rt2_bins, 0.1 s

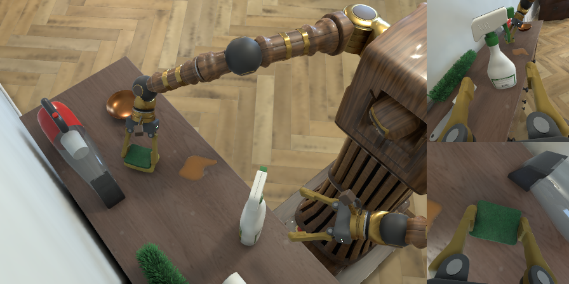R 649 -446 842, 50 35 -79, 58 -82 0, 78. L 473 11 994, 50 -80 -35, -85 -53 1, 100. Camera 831 174 1919, -30 -41 -86, -78 63 -3

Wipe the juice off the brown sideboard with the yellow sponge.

0 122 144 131 128 127 127 59 128 128 128 128 128 128 0
